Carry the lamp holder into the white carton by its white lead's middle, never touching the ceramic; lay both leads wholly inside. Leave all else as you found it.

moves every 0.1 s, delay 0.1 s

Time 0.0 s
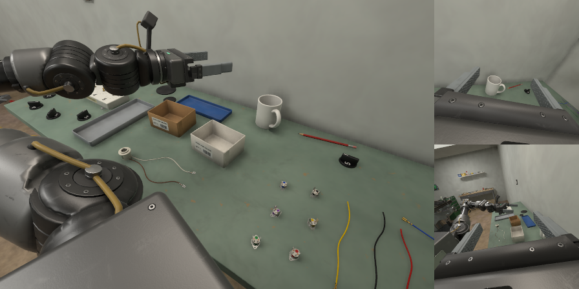C540 R562509309424507564564496576110e624556233 L500543377588507547548491412110e379534323

hold
L499501500
L498503499500501501490
L492509498499502504500
L485517496499504508476
L478526494498507511500
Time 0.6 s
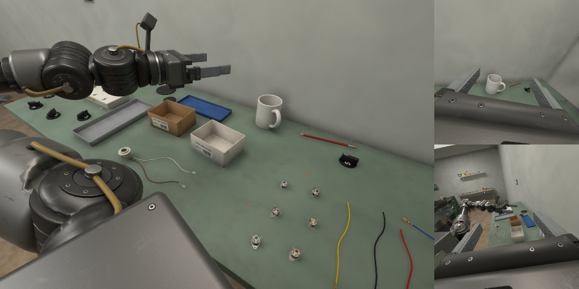C540 R562509309424507564564496576110e624556233 L499544377588509546546492412102e379534322

L473534492498509514486
L470538492497509516500
L469540491497509517486
L469539491497509516500
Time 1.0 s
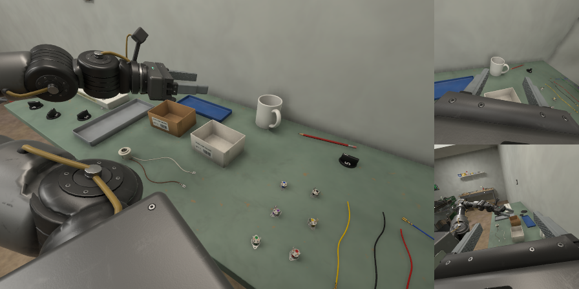C540 R562509309424507564564496576110e624556233 L488558374590527535537497407073e376531311

L469539492497510516486
L469540492497510517500
L469540492497509517486
L469540491497509517500
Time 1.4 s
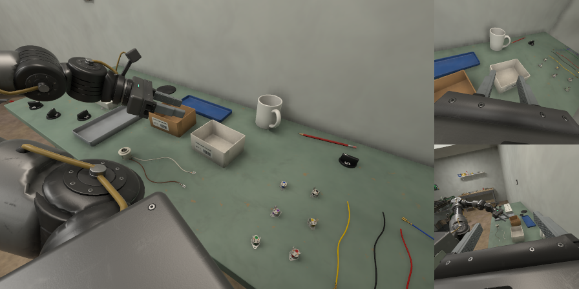C540 R562509309424507564564496576110e624556233 L475574371584549522524501403046e376525306

L469539491497509516491
L472535492497509515500
L476530493498508513500
L483522495498505509500
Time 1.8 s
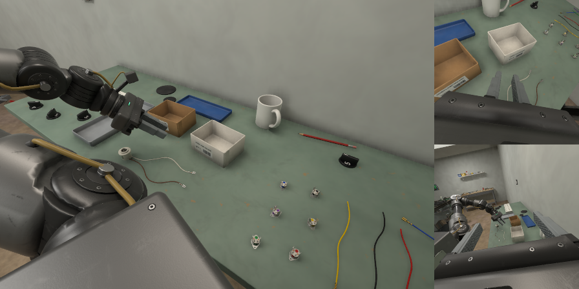C540 R562509309424507564564496576110e624556233 L462590367573568509511501401023e379518309

L491512497499502505500
L496505499500501503500
hold
L500500500
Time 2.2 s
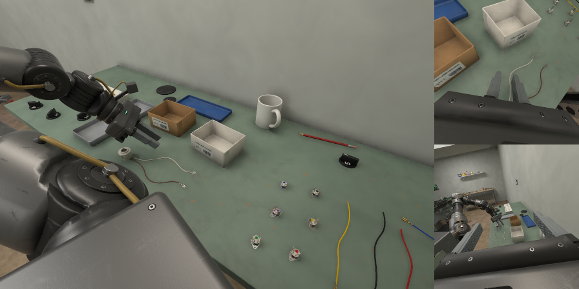C540 R562509309424507564564496576110e624556233 L457596366567574504506500400023e381516311

hold
hold
L502502498
L505505496
L509510494
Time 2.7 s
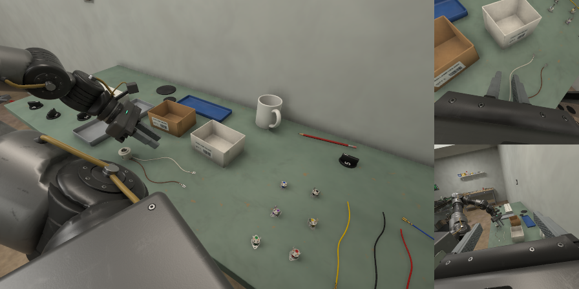C540 R562509309424507564564496576110e624556233 L458597366567574504506500400023e381516311

L510513493
L509515494
L506515496
L502511498
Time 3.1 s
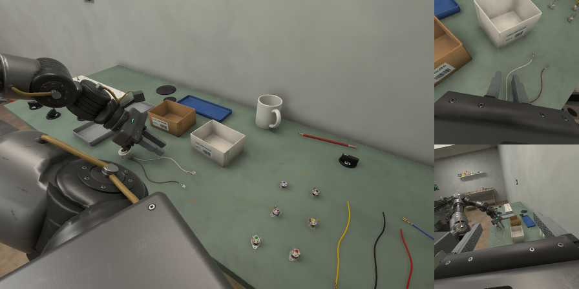C540 R562509309424507564564496576110e624556233 L462603363567574504506500400023e381519315

L500507499
hold
hold
hold
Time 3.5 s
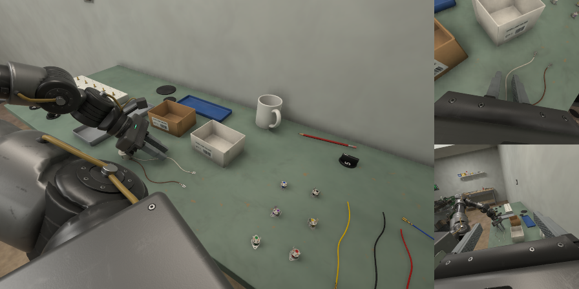C540 R562509309424507564564496576110e624556233 L462605363567574504506500400023e381520316

L500501500
L500503500
L500504500
L500505500
L500505500
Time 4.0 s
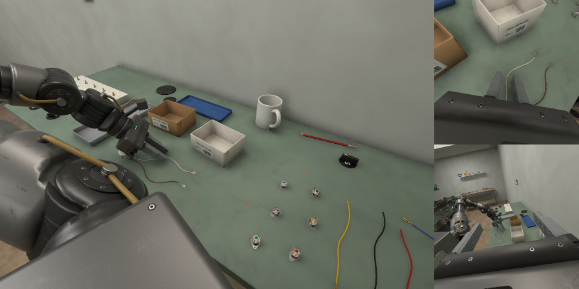C540 R562509309424507564564496576110e624556233 L462606363567574504506500400023e381521316

L500505500
L500500500
hold
hold
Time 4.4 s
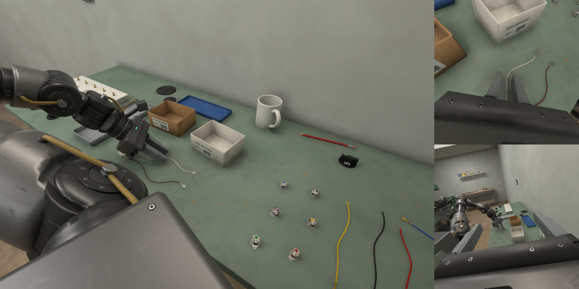C540 R562509309424507564564496576110e624557233 L462607363567574504506500400023e381521317

hold
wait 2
L500501500
L500503500500500500477
hold
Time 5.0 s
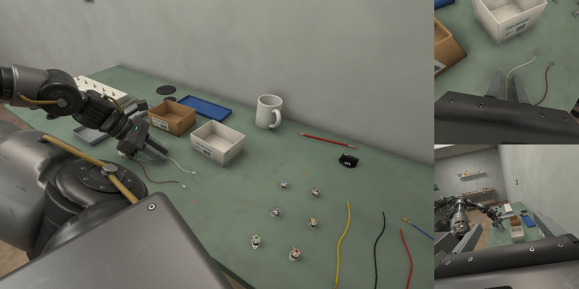C540 R562509309424507564564496576110e624556233 L462607363567574504506500400023e381521317

hold
hold
L501503502
hold
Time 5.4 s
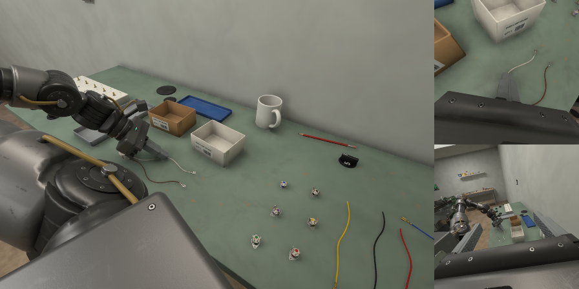C540 R562509309424507564564496576110e624557234 L462607362567574504506500400000e381521317

L501502502
L500496502
L499488502
L496476501
L492468499
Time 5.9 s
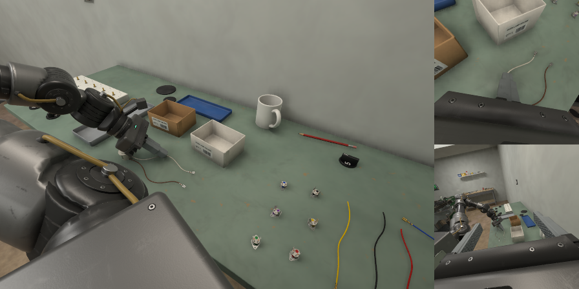C540 R562509309424507564564496576110e624556233 L461605362567574504506500400000e381520315

L489469499
L489476500
L493487501
hold
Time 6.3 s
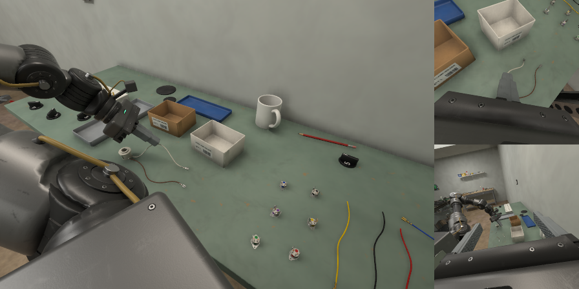C540 R562509309424507564564496576110e624556233 L457593363567574504506500400000e381513308

hold
hold
L499499500
L498498500
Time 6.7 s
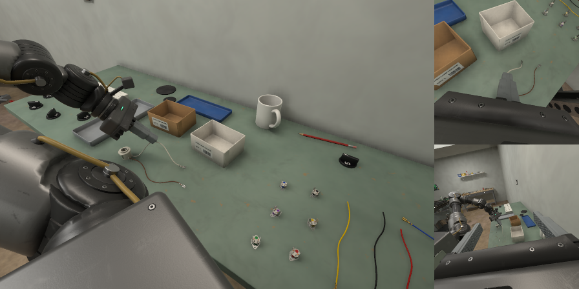C540 R562509309424507564564496576110e624556233 L457592363567574504506500400000e381513307

L495496500
L491493500
L485489500
L481485501
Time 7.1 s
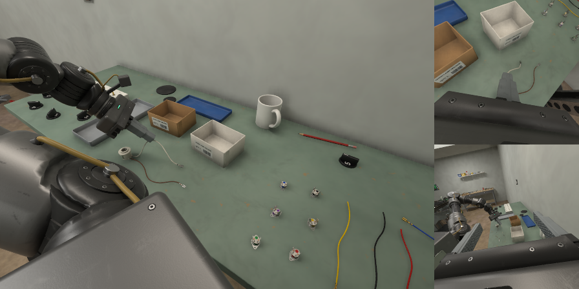C540 R562509309424507564564496576110e624556233 L455590363567574504506500400000e381512305

L477481501
L474479501
L474476501
L476473501e500496485
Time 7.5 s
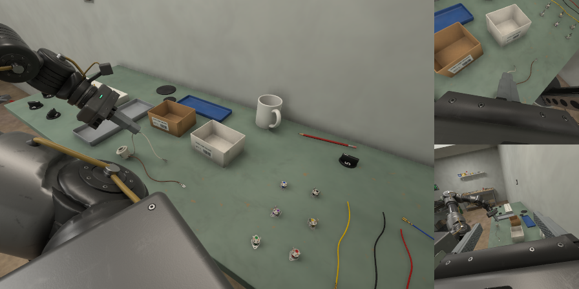C540 R562509309424507564564496576110e624556233 L445583363567574504506500400000e382508298

L479468501e494508486
L484463501e491514490
L488457501e495509495
L493452501e500500499
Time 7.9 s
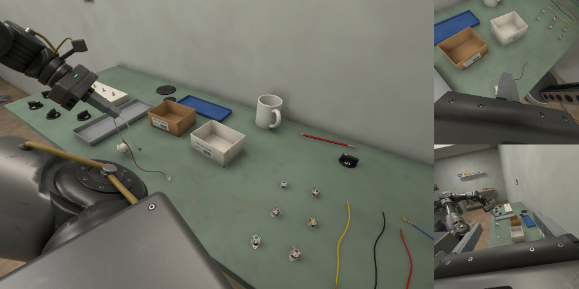C540 R562509309424507564564496576110e624557233 L436570364567574505506500400000e380509292

L499449501e506491503
L504447502499502500500e510484507
L510448504499503500500e511484516
L516451507500504499500e512485523
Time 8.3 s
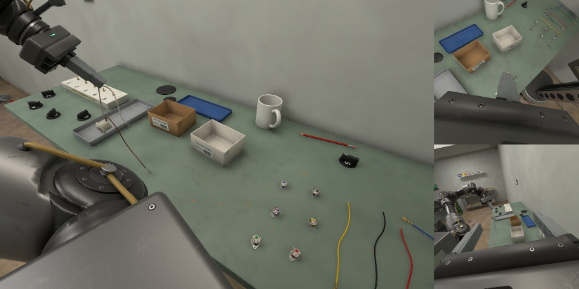C540 R562509309424507564564496576110e624556233 L435549364567574504506500400000e382506292

L524457510500505499500e514487530
L530462512500506499500e518484531
L537471514499507499500
L542478516499507498500
